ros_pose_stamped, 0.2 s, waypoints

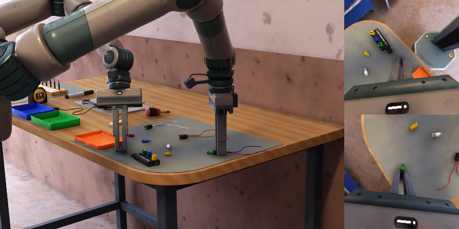R 589 -402 856, 1 0 -100, 62 79 0, 13. L 411 -183 858, -27 -33 -91, -77 63 0, 9. Camera -520 -1438 1333, 65 72 -24, 74 -67 -3
right_pose: {position: {x: 0.5887, y: -0.4020, z: 0.8559}, orientation: {x: 0.327, y: 0.945, z: 0.001, w: 0.003}}
right_gripper: {position: 0.0129}
left_pose: {position: {x: 0.4105, y: -0.1828, z: 0.8584}, orientation: {x: 0.417, y: -0.883, z: 0.093, w: 0.195}}
left_gripper: {position: 0.0089}

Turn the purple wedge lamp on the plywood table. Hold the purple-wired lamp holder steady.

right_pose: {position: {x: 0.5888, y: -0.4019, z: 0.8559}, orientation: {x: 0.327, y: 0.945, z: -0.002, w: -0.001}}
right_gripper: {position: 0.0000}
left_pose: {position: {x: 0.4112, y: -0.1829, z: 0.8587}, orientation: {x: 0.418, y: -0.882, z: 0.092, w: 0.196}}
left_gripper: {position: 0.0001}
